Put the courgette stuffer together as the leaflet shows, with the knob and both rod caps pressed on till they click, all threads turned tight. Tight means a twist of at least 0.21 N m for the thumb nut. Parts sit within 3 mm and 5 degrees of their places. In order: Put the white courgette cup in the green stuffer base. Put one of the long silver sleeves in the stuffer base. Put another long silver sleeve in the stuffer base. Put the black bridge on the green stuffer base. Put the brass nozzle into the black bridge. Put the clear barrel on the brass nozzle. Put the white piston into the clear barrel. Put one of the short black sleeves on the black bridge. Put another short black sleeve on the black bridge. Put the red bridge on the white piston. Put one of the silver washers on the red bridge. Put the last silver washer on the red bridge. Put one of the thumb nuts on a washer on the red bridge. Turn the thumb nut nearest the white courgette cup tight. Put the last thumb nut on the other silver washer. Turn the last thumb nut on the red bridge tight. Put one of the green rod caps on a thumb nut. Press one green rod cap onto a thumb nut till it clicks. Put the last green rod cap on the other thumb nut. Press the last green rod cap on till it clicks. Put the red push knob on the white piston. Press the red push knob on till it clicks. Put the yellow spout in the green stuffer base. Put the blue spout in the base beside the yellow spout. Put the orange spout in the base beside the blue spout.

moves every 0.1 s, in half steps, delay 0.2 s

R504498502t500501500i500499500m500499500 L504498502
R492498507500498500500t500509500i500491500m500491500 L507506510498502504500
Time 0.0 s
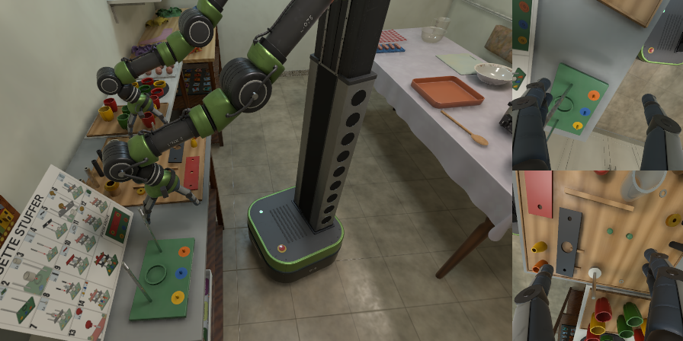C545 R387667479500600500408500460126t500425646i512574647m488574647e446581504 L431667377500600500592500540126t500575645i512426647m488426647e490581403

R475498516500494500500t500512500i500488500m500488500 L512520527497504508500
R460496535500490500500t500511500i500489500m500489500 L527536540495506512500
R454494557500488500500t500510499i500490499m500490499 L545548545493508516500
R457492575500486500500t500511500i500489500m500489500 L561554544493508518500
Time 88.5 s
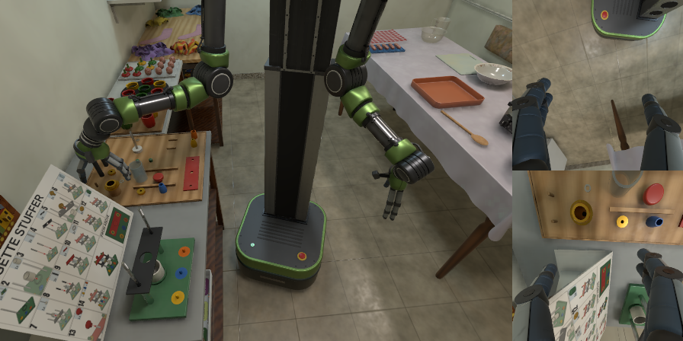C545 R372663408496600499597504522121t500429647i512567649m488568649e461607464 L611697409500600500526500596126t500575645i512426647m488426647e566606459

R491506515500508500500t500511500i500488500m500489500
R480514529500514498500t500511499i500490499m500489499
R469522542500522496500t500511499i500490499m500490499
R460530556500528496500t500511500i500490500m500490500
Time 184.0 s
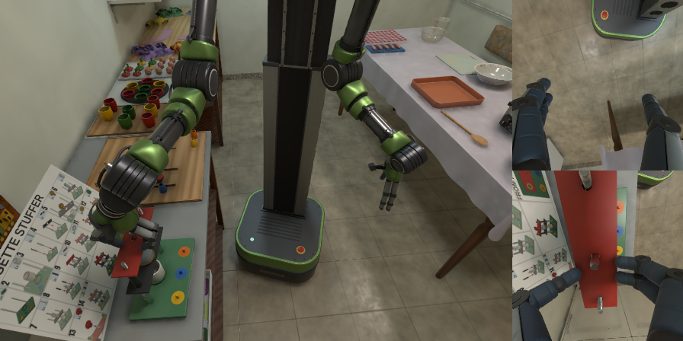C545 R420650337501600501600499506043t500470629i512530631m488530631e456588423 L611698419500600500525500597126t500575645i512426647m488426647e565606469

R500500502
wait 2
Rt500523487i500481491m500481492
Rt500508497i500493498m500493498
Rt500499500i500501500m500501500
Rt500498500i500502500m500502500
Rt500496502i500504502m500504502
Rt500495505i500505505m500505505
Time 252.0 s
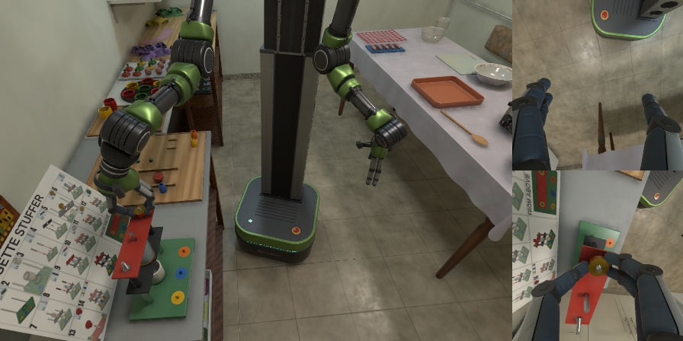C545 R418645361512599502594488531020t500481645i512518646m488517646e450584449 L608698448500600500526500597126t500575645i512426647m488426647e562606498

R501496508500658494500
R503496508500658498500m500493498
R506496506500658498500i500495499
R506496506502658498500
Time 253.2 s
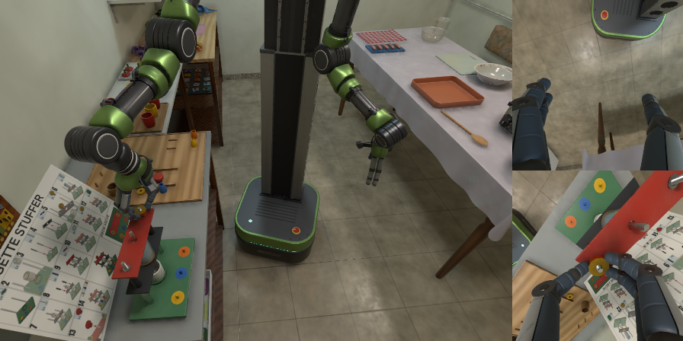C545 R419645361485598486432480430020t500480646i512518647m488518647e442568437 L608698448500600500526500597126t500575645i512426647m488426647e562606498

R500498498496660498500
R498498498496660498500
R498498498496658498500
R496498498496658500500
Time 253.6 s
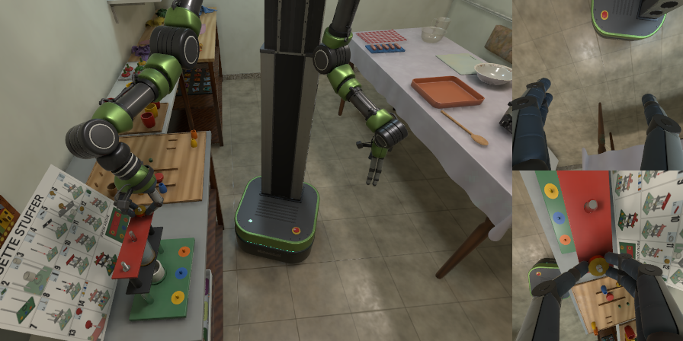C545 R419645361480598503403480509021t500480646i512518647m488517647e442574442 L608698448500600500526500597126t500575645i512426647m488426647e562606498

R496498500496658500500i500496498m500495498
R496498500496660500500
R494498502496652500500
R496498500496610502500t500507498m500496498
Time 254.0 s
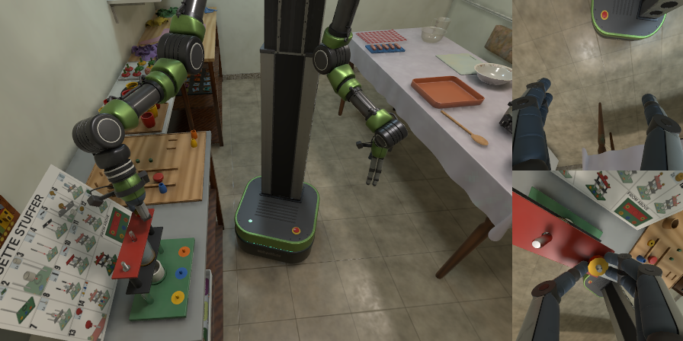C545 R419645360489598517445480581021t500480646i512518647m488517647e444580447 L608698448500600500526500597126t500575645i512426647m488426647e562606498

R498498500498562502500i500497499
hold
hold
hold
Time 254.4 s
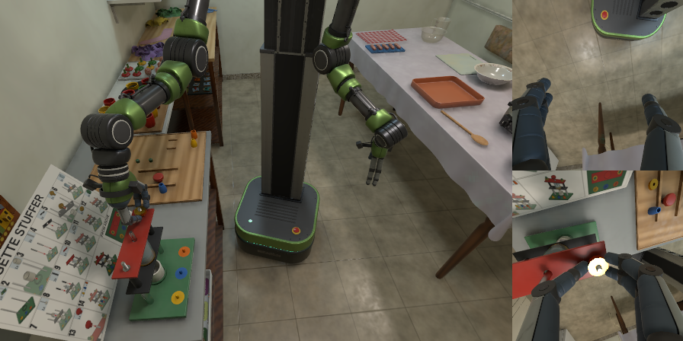C545 R419645360502598519508481598021t500480646i512518646m488517646e446583449 L608698448500600500526500597126t500575645i512426647m488426647e562606498

hold
hold
Rt500503499i500498499m500497499
R500498504500496500500t500499500i500499500m500499500
R500498504500486500500t500498500i500501500m500501500
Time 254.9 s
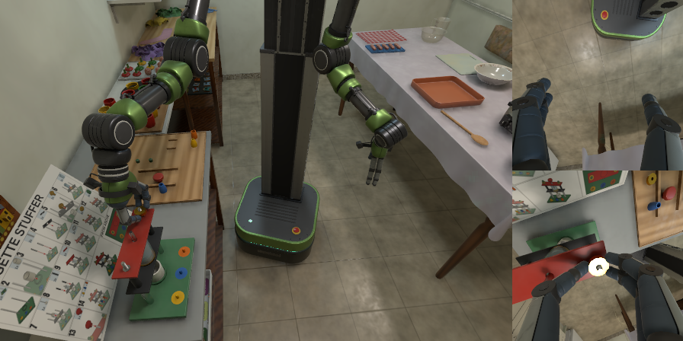C545 R419645360502598519511481598021t500480646i512519646m488518646e446583449 L608698448500600500526500597126t500575645i512426647m488426647e562606498

R500498504500470500500t500497500i500503500m500503500
R502498504500434500500t500496500i500504500m500504500
R504496504500396500500i500504500m500504500
R506496502500368500500
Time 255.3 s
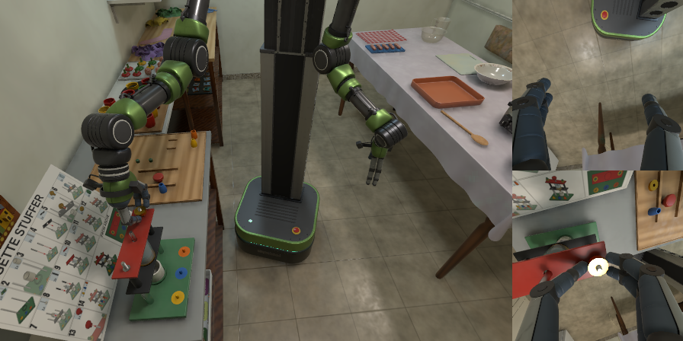C545 R419645360500598519501481598026t500477646i512521647m488520646e446583449 L608698448500600500526500597126t500575645i512426647m488426647e562606498

R506496502498356500500
R506496502498352498500
R506496504498350498500
R504496504500350498500
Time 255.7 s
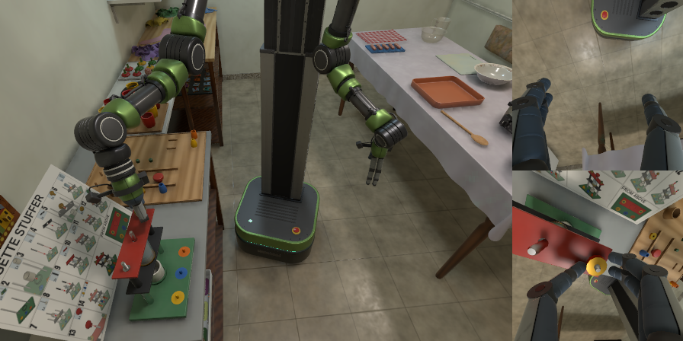C545 R419645361485598514430480568032t500475646i512524647m488523647e444580447 L608698448500600500526500597126t500575645i512426647m488426647e562606498

R504496506500350498500
R502498506500350498500m500501500
R502498506500350498500
R502496506500352498500
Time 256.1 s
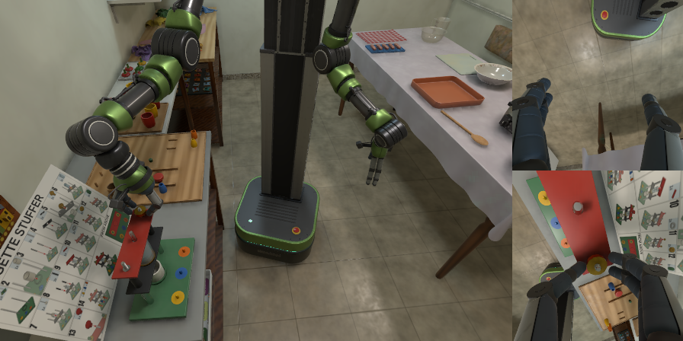C545 R419645361480598501402480503032t500475646i512524647m488523647e442575443 L608698448500600500526500597126t500575645i512426647m488426647e562606498

R501496508500352498500
R501496508502350500500
R499498508502350500500
R500498506502350500500
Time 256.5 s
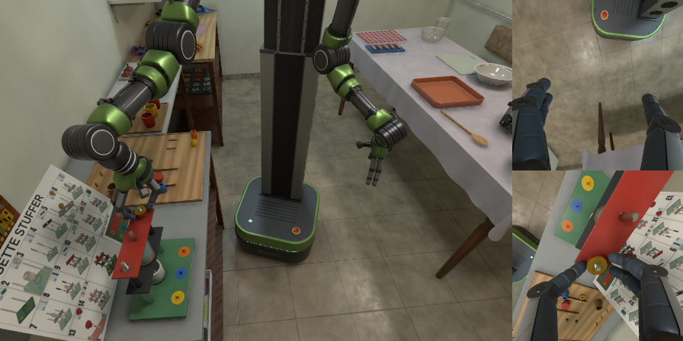C545 R419645361486598485432480429032t500475646i512524647m488524647e441569438 L608698448500600500526500597126t500575645i512426647m488426647e562606498

R498496506502350500500
R498496504502350500500
R498498504502350500500
R496498504502350502500
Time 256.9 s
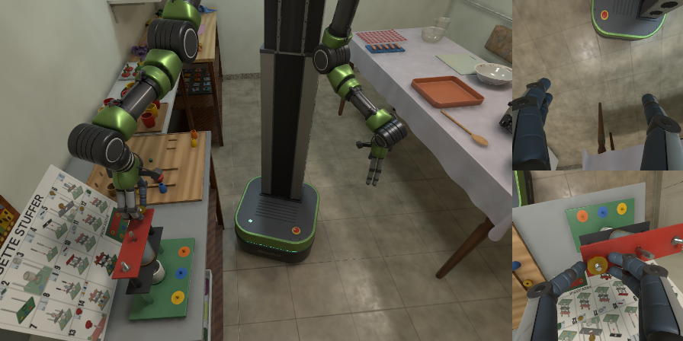C545 R418645361502598480508480402032t500475646i512524647m488524647e443568436 L608698448500600500526500597126t500575645i512426647m488426647e562606498

R496500504502350502500
R498498502500350502500
R498500500500350502500
R500500500500350502500
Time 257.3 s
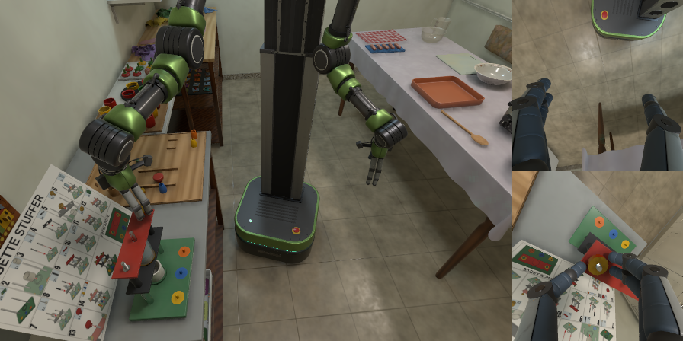C545 R418645361516598488578480441032t500475646i512524647m488524647e446573439 L608698448500600500526500597126t500575645i512426647m488426647e562606498

R498500500500358504500
R498498500500398504500
hold
R498498502498478500500
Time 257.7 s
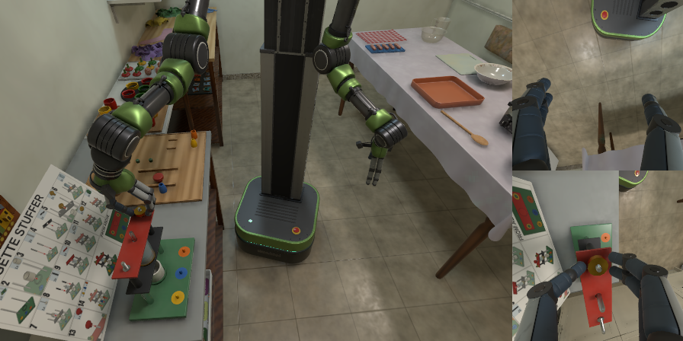C545 R418645361519598505596481522032t500475646i512524647m488524647e448580445 L608698448500600500526500597126t500575645i512426647m488426647e562606498

hold
hold
R500498502500500500500
hold
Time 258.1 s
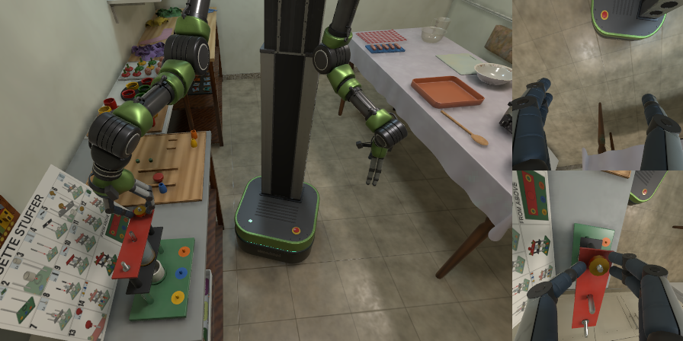C545 R418645361518598506593481531032t500475646i512524647m488524647e448581446 L608698448500600500526500597126t500575645i512426647m488426647e562606498

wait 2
R502500502t500506500i500495500m500495500
R504500502500502500500
R504500502500504500500t500506500i500495500m500495500
R502498502500508500500t500501500i500495500m500495500
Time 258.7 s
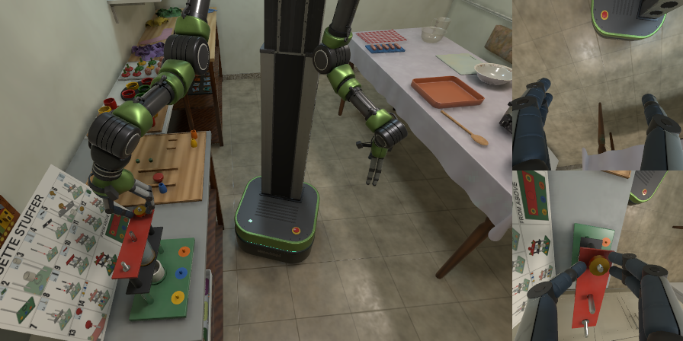C545 R418645361518598506593481531030t500476646i512523647m488523647e448581446 L608698448500600500526500597126t500575645i512426647m488426647e562606498

R502498504500514500500t500501499i500498500m500499500
R502498504500528500500t500506498i500497499m500497499
R502498506500564500500t500511497i500495498m500494498
R502498506500602500500t500514495i500493497m500491497
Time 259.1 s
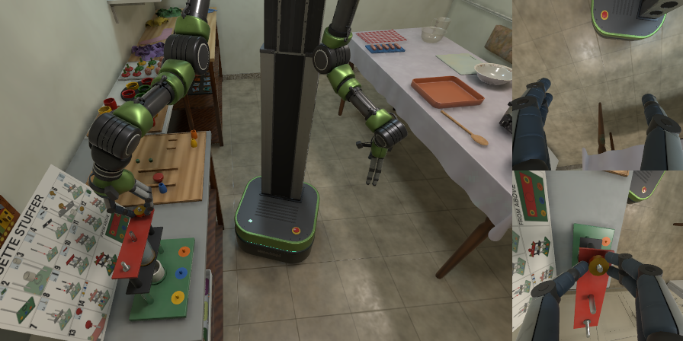C545 R418645361518598505594481528024t500478646i512519647m488520647e448580446 L608698448500600500526500597126t500575645i512426647m488426647e562606498

R502498506500630500500
R504498506500644500500i500493498m500491497
R504496506500648500500
R506496506502650500500t500511496
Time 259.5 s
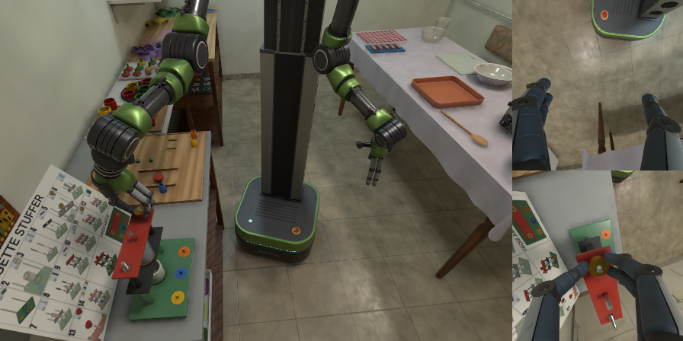C545 R418646361519598494594480473021t500481645i512518646m488519647e447576442 L608697448500600500526500597126t500575645i512426647m488426647e562606498

R506496504502650500500
R506496504502650500500
R506496504502650500500
R506496502502650498500
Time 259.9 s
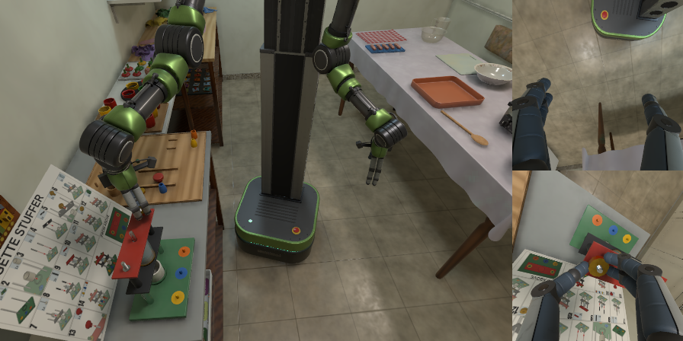C545 R419646361508598482543480412021t500480645i512517646m488519647e445570437 L608698449500600500526500597126t500575645i512426647m488426647e562606498

R506496502500652498500
R506496500500652498500
R506496500500652498500
R504496500500650496500
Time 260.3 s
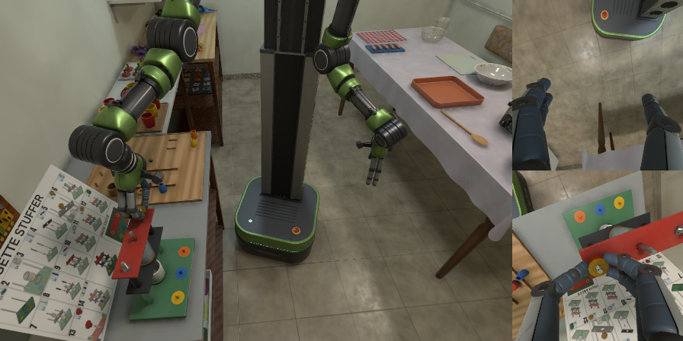C545 R419646361494598481474480406021t500480645i512517646m488519647e443567436 L608698448500600500526500597126t500575645i512426647m488426647e562606498

R504498498498650496500
R502498498498650498500
R502496498498650498500
R502496498498650498500
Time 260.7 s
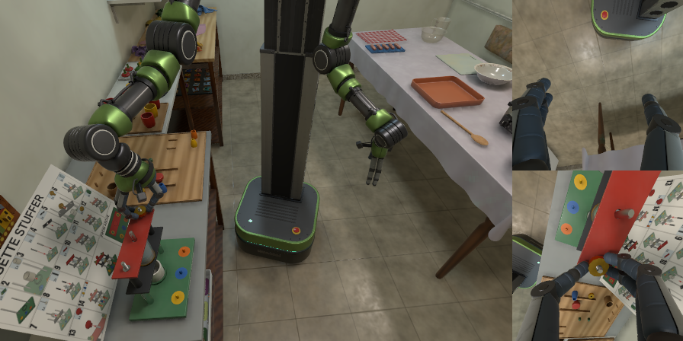C545 R419646361482598492412480457021t500480645i512517646m488519647e442570438 L608698448500600500526500597126t500575645i512426647m488426647e562606498

R500498498498650498500
R498498498498650498500
R498498500498650498500
R498496500498650500500
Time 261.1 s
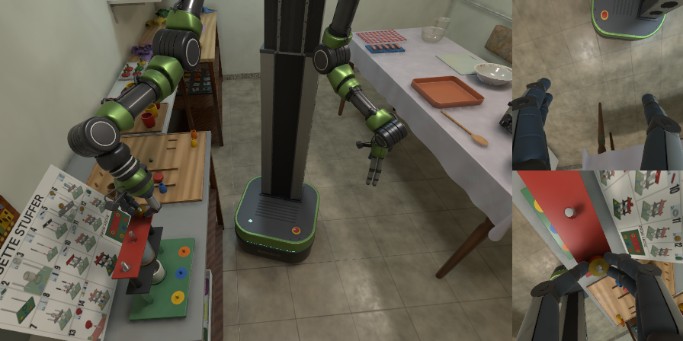C545 R419646360482598508409480537021t500480645i512517646m488519647e443577444 L608698448500600500526500597126t500575645i512426647m488426647e562606498

R498496502498650500500
R498498502498642502500
R498496502498602502500
R500496502498558502500
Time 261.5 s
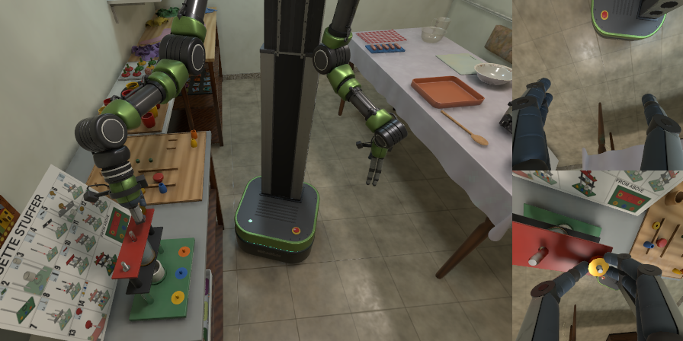C545 R419646360496598519477480595021t500480645i512517646m488519647e445582449 L608698448500600500526500597126t500575645i512426647m488426647e562606498

hold
hold
hold
hold
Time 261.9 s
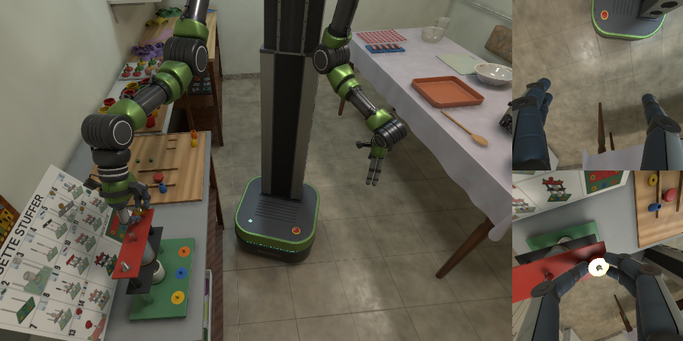C545 R419646360503598519510481598021t500480645i512517646m488519647e446583449 L608698448500600500526500597126t500575645i512426647m488426647e562606499

hold
Rt500506499i500497499m500495499
R502496502500496500500t500501500i500499500m500499500
R502496502500486500500t500499500i500501500m500501500
R504498502500470500500t500497500i500503500m500503500
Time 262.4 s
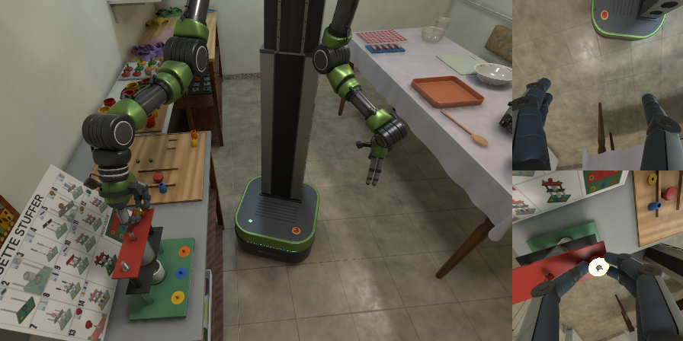C545 R419646360502598519511481598021t500480645i512517646m488519647e446583449 L608698448500600500526500597126t500575645i512426647m488426647e562606499

R504498502500434500500t500496500i500504500m500504500
R506498504500396500500
R504496504500368500500
R506496504500356500500i500502500
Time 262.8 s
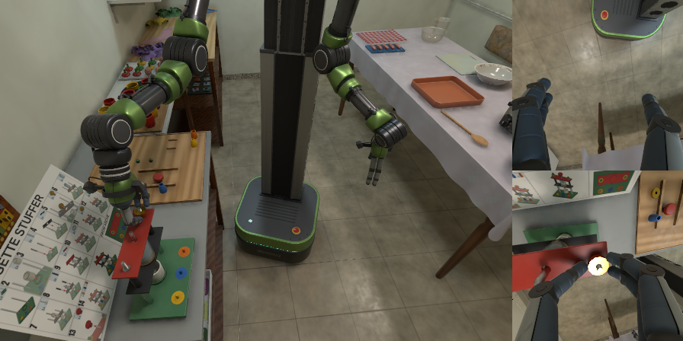C545 R419645360498598519489481597028t500476646i512521647m488523647e446583449 L608698448500600500526500597126t500575645i512426647m488426647e562606498

R504496504498350500500t500500499
R504496504498350498500
R504498504498350498500
R504496504500350498500i500501500
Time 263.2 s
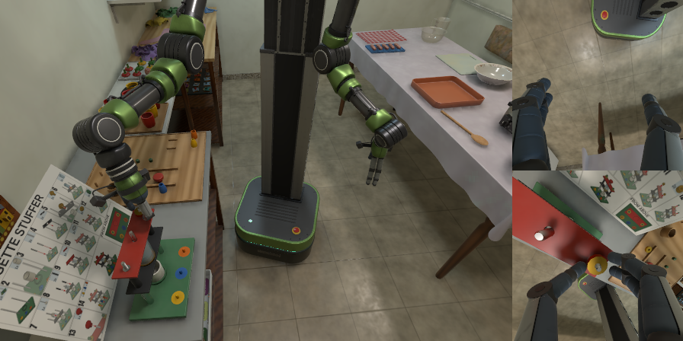C545 R419645361484598512422480560031t500475645i512523647m488524647e444580447 L608698448500600500526500597126t500575645i512426647m488426647e562606498

R504498506500350498500t500500501
R502498506500348498500
R501498508500350498500
R501496508502350498500
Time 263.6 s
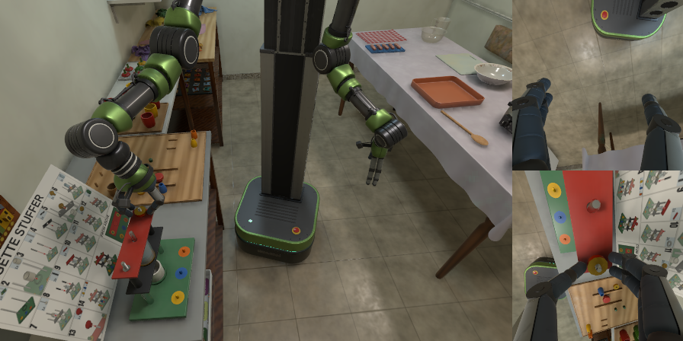C545 R419645361480598496404480482031t500475645i512524647m488524647e442574441 L608698448500600500526500597126t500575645i512426647m488426647e562606498

R501496508502350500500
R500496506502350500500
R498496506502350500500
R498496506502350500500
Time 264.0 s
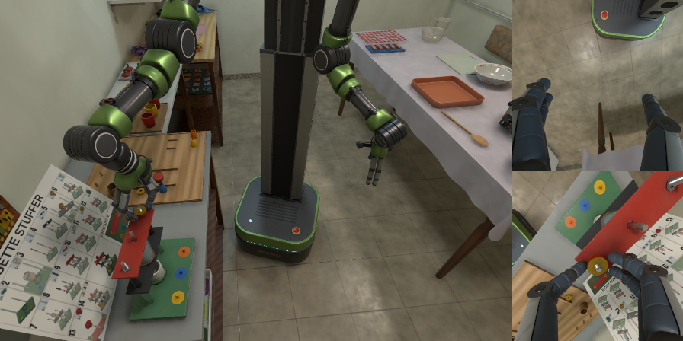C545 R419645361490598483450480416031t500475646i512524647m488524647e442568437 L608698448500600500526500597126t500575645i512426647m488426647e562606498

R498498504502348500500
R498498504502348500500
R496498502502348502500
R496498504502350502500
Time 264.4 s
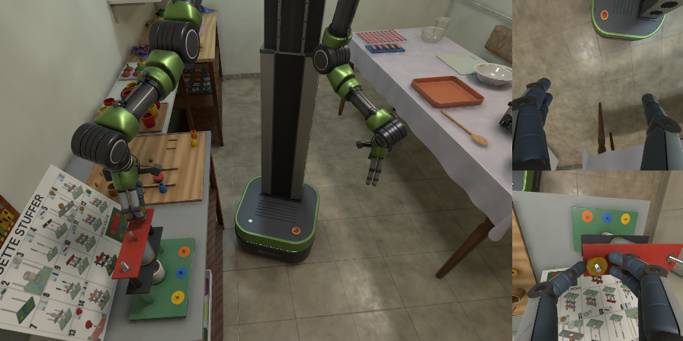C545 R419645361506598481529480407032t500475646i512524647m488524647e444568436 L608698448500600500526500597126t500575645i512426647m488426647e562606498

R498498502500350502500
R498500502500350502500
R500500500500348502500
R498500500500356504500
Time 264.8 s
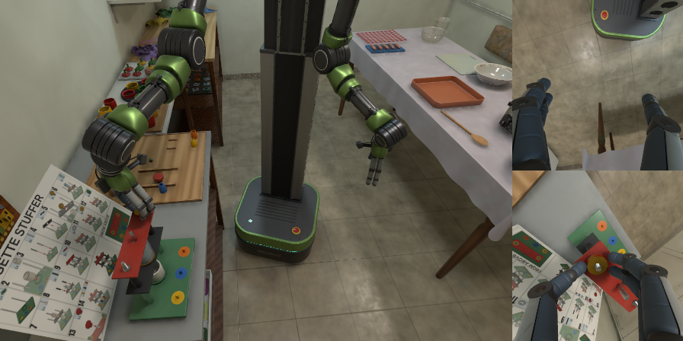C545 R419645361519598492589480460032t500475646i512524647m488524647e447574440 L608698448500600500526500597126t500575645i512426647m488426647e562606498

R498498500498396504500
R498500502498442502500
hold
hold
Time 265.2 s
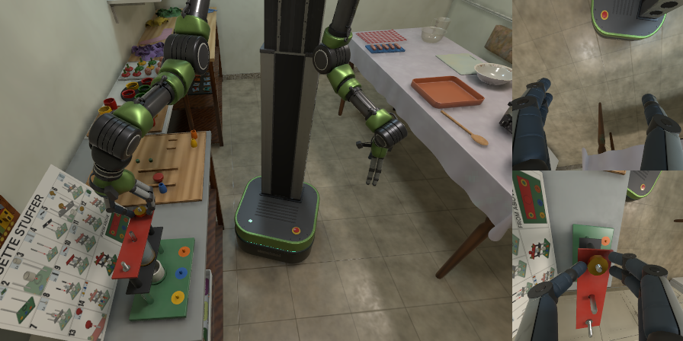C545 R418645361518598506594481529031t500475646i512524647m488524647e448580445 L608698448500600500526500597126t500575645i512426647m488426647e562606498

hold
Rt500499500
Rt500506500i500494500m500494500
R502498502500502500500
R502498502500504500500t500506500i500494500m500494500
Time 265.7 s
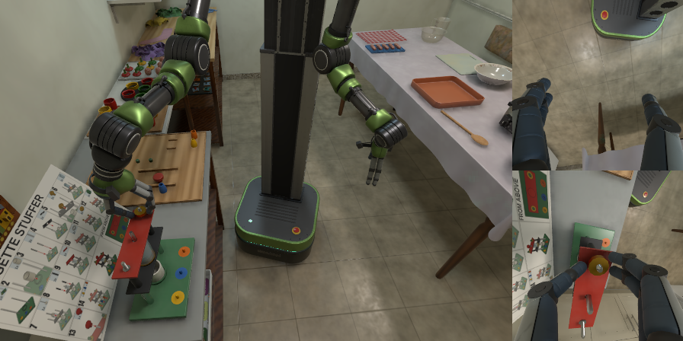C545 R418645361518598506592481535031t500475646i512524647m488524647e448581446 L608698448500600500526500597126t500575645i512426647m488426647e562606498

R500498502500506500500t500501500i500494500m500493500
R500498502500512500500t500503499i500498499m500498499
R500498504500520500500t500507498i500495498m500496498
R500500504500546500500t500511496i500493497m500493497
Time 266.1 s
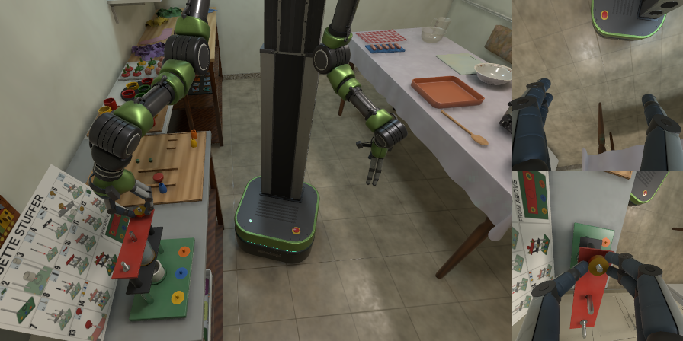C545 R418645361518598506593481533022t500479646i512519648m488518648e448581446 L608698448500600500526500597126t500575645i512426647m488426647e562606498

R502498506500584500500t500513495i500491497m500491497
R502498506500618500500m500491497
R503498508500638500500i500491497
R503498508502646500500
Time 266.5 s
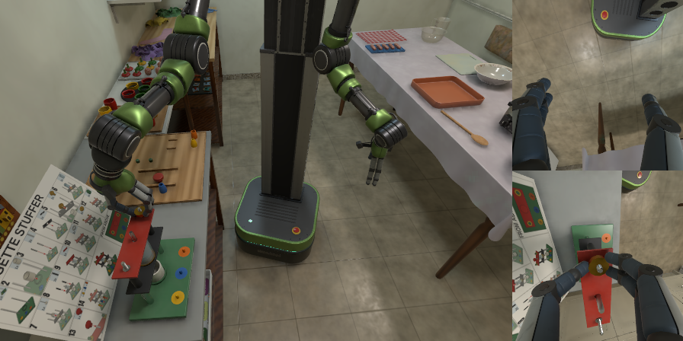C545 R418646361520598498598480494020t500481645i512519647m488518647e448578444 L608698448500600500526500597126t500575645i512426647m488426647e562606498

R506498506502650500500
R506498506502652500500
R506496506502652500500
R506496504502650500500
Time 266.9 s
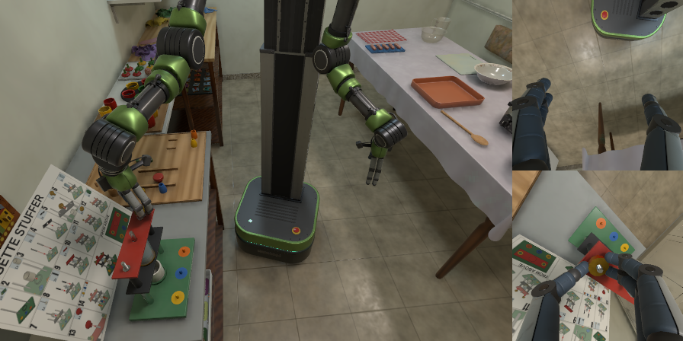C545 R418646361514598486570480431020t500481645i512519647m488517647e447574440 L608697449500600500526500597126t500575645i512426647m488426647e562606498

R506496504502650498500
R506498502500650498500
R506496502500652498500
R506498500500652498500
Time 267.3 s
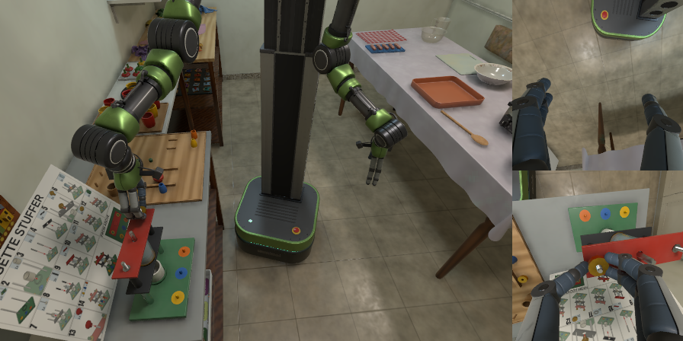C545 R419646361498598480495480402020t500480645i512518647m488517647e444567436 L608698449500600500526500597126t500575645i512426647m488426647e562606498

R506498498500652498500
R504498498500652498500
R504498498498652498500
R502498496498652498500
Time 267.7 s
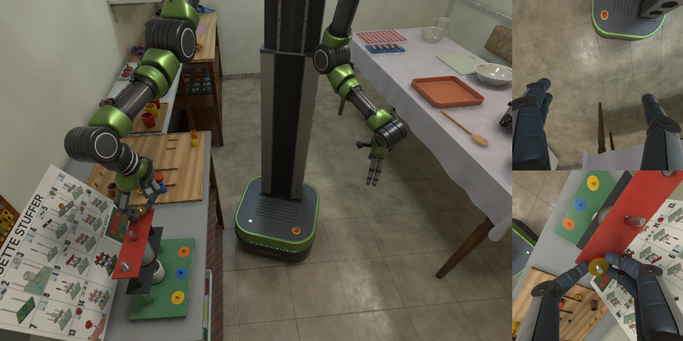C545 R419646361484598488424480438020t500481645i512518647m488517647e442567437 L608698448500600500526500597126t500575645i512426647m488426647e562606498

R502496496496652498500
R500498496496652498500
R500498498496650498500
R498498498498650500500
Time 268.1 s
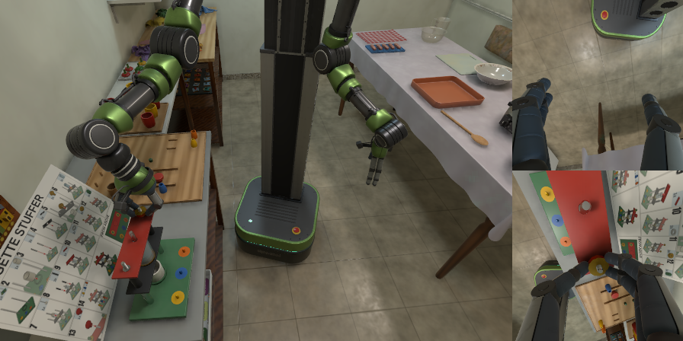C545 R419646361480598504403480516020t500481645i512518647m488517647e442573441 L608698448500600500526500597126t500575645i512426647m488426647e562606498

R498498498498650500500
R496498500498650500500
R496498502498650500500
R496498502498626502500
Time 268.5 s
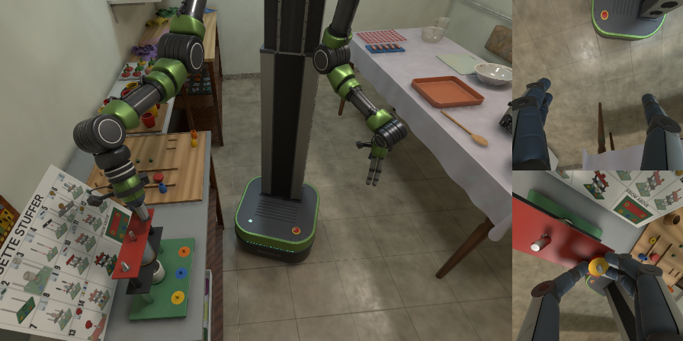C545 R419646360490598517448480583020t500481645i512518647m488517647e444580446 L608698448500600500526500597126t500575645i512426647m488426647e562606498

R498498502498582502500
hold
hold
hold
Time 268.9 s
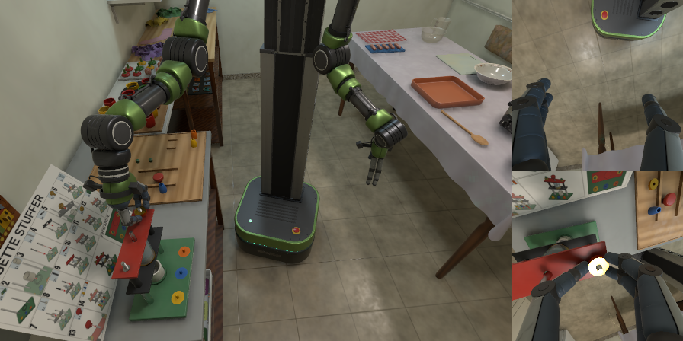C545 R419646360502598519508481598020t500481645i512518647m488517647e446583449 L608698448500600500526500597126t500575645i512426647m488426647e562606498

hold
hold
R500496502500498500500t500508498i500493498m500494498
R502496502500496500500t500503499i500498499m500498499
R502496502500486500500t500499500i500501500m500501500
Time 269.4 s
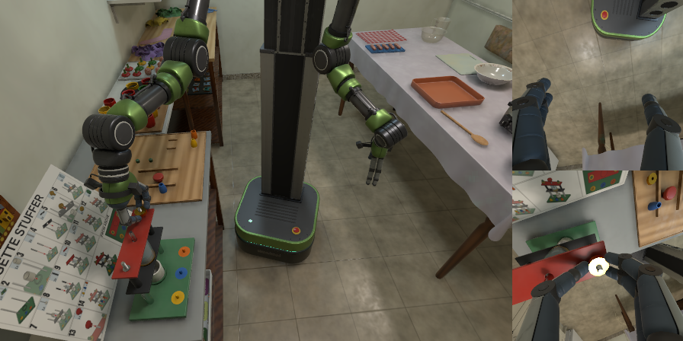C545 R419646360502598519511481598020t500481645i512518647m488517647e446583449 L608698448500600500526500597126t500575645i512426647m488426647e562606498

R502498502500470500500t500498500i500502500m500502500
R504498502500434500500t500497500i500503500m500503500
R504496504500396500500t500496500i500504500m500504500
R506496504500368500500i500503500
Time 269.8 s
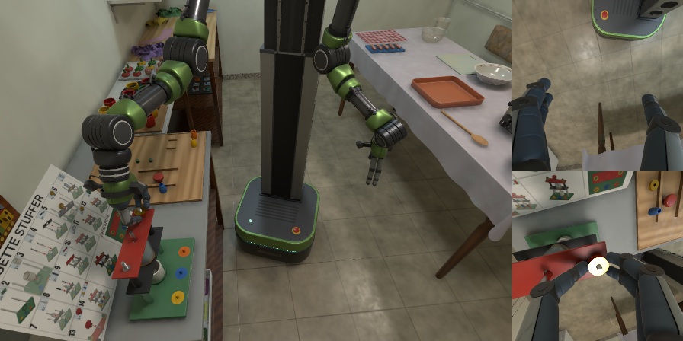C545 R419646360500598519501481598024t500479645i512521647m488519647e446583449 L608698448500600500526500597126t500575645i512426647m488426647e562606498

R506496504500356500500
R506498502498352498500
R504498504498350498500m500502500
R504498504498350498500
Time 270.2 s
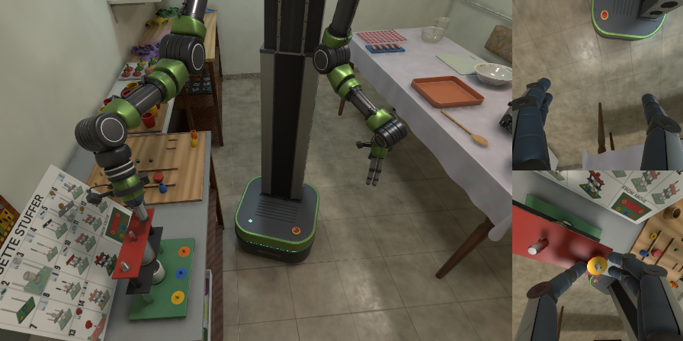C545 R419645361487598516437480575031t500475645i512524647m488523647e444581447 L608698448500600500526500597126t500575645i512426647m488426647e562606498

R504496506500350498500
R502496506500350498500
R502498506500350498500
R502498506500350498500
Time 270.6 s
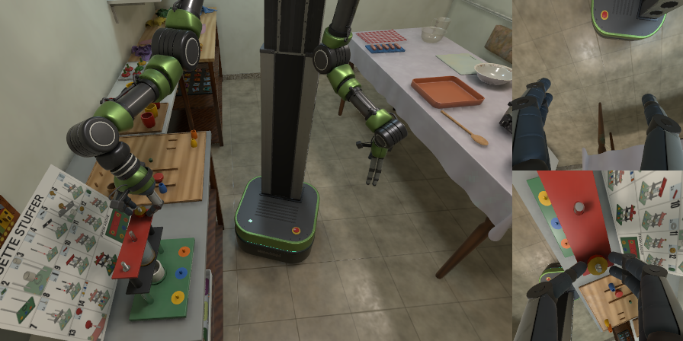C545 R419645361480598500402480503032t500475645i512524647m488524647e442575443 L608698448500600500526500597126t500575645i512426647m488426647e562606498

R501496508502350498500
R499496508502350500500
R499498508502350500500
R498496506502350500500
